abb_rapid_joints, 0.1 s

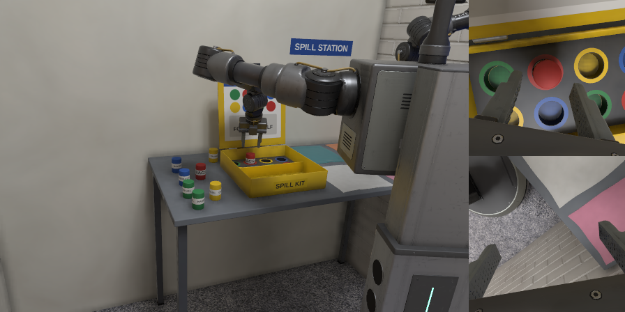R joints 132 17 -109 122 -63 31 111, 410 -110 1101, 0 0 -100, 100 -8 0, 110. L joints 104 58 -118 109 -60 -13 140, 546 413 911, 34 1 -94, 3 -100 0, 54. Torso joints 723. Base. Camera -846 469 1340, 94 1 -33, 2 -100 4
T_ROB_R: MoveAbsJ [132.1,16.7,-108.6,122.1,-63.4,31.3,110.9], vmax, fine, tool0;
T_ROB_R: g_MoveTo 110.0;
T_ROB_L: MoveAbsJ [104.2,58.1,-117.6,108.5,-60.2,-13.3,139.6], vmax, fine, tool0;
T_ROB_L: g_MoveTo 54.0;
Set_torso [722.8];
Set_base [0.0,0.0,0.0];

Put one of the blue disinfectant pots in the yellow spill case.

T_ROB_R: MoveAbsJ [132.2,16.5,-108.5,121.9,-63.5,31.5,110.9], vmax, fine, tool0;
T_ROB_L: MoveAbsJ [107.8,63.4,-116.9,109.9,-63.8,-11.2,137.6], vmax, fine, tool0;
